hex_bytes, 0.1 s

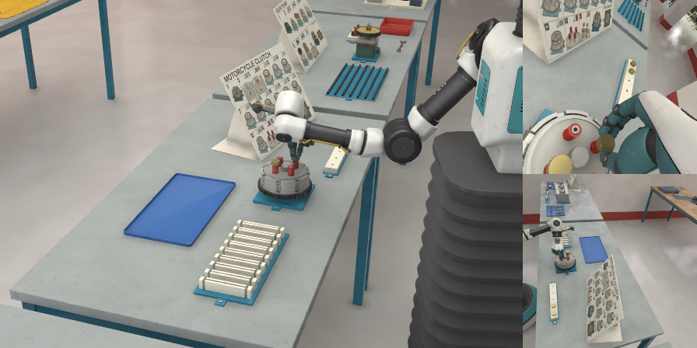R 106 928 1878, -1 100 0, 38 0 93, 15, tips 9 31 123, 24 59 125, 8 63 125, -10 43 56, -22 42 51. Base. Camera 1054, 0 47 88, 100 -1 0

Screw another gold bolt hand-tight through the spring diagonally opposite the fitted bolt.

8008008007FE80080FFFB8117FA7FB800800800800800800800800800800800800800800800
